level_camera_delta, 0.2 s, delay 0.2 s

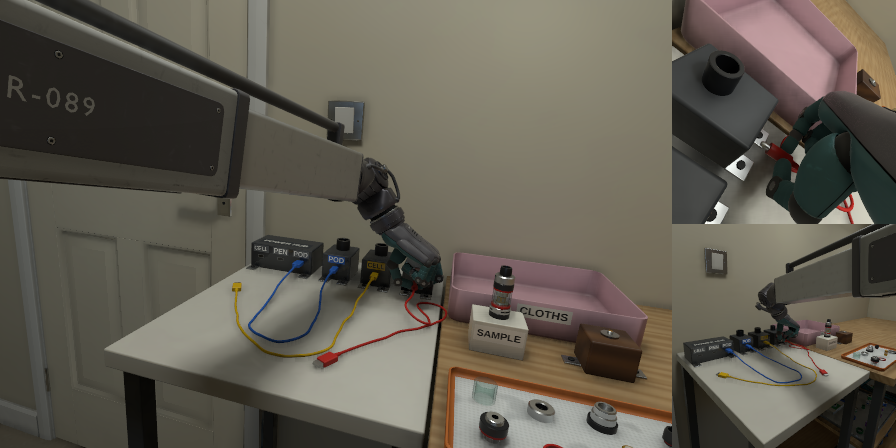R 165 283 703, -1 100 2, 96 2 -28, 0, tips 18 37 104, 20 57 104, 7 33 70, -8 29 64, -17 31 56. Base. Camera 302, 1 22 98, 100 -6 0

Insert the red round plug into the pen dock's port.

R502500503499504501501t501509495i501491495m500500500r500500499l500500500 B500500500
